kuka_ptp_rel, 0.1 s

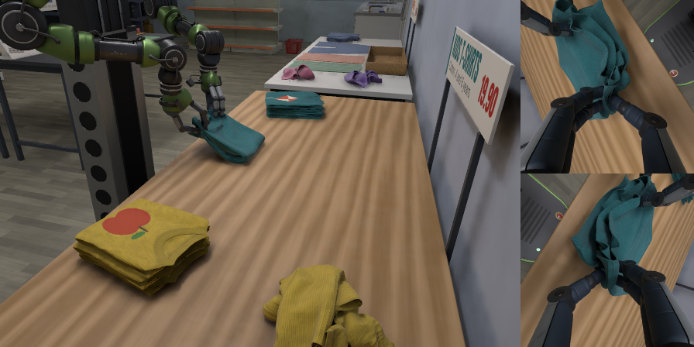R joints -42 -35 115 4 -86 -2, 233 -59 95, 38 44 -81, 63 52 58, 3, tips 0 -9 144, 12 11 147, -12 11 147. L joints -34 -37 116 4 -85 -10, 232 82 95, 37 -45 -81, -62 53 -57, 2, tips 0 10 145, 12 -9 147, -12 -9 146. Torso joints 796. Base. Camera 727 -1086 504, -25 86 -45, 96 28 0

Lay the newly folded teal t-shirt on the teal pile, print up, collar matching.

R: PTP_REL {A1 2.03, A2 -0.18, A3 1.22, A4 0.70, A5 0.35, A6 -0.49}
R: GRIP(0.0)
L: PTP_REL {A1 2.61, A2 -0.10, A3 1.36, A4 1.11, A5 -0.14, A6 -1.00}
L: GRIP(0.0)
